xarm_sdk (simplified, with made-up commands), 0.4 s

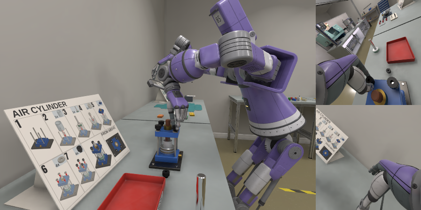R 496 -81 339, 0 0 -100, 100 0 0, 96, tips 15 -12 123, 21 106 124, 4 106 125, -13 107 122. L 454 325 159, 0 1 -100, 40 -92 -1, 9, tips 14 -30 124, 15 -63 126, 6 -45 63, -10 -43 56. Base. Camera 505 1025 350, 2 -99 -16, -100 -2 0
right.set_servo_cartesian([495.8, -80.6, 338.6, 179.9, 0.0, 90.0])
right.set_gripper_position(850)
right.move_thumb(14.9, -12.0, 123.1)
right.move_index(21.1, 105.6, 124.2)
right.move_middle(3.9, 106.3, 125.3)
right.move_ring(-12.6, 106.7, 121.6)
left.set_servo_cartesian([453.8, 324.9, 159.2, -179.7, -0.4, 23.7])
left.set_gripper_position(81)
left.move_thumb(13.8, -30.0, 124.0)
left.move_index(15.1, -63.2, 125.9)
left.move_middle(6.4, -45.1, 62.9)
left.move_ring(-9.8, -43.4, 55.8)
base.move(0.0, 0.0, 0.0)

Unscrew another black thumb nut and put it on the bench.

right.set_servo_cartesian([496.0, -80.6, 338.4, 180.0, 0.0, 90.0])
left.set_servo_cartesian([454.1, 325.3, 163.6, -180.0, 0.1, -4.5])
left.set_gripper_position(118)
left.move_thumb(13.8, -26.8, 124.2)
left.move_index(14.9, -66.3, 125.7)
left.move_middle(6.4, -45.2, 63.0)
left.move_ring(-9.8, -43.5, 55.8)
base.move(-0.1, 0.1, 0.0)
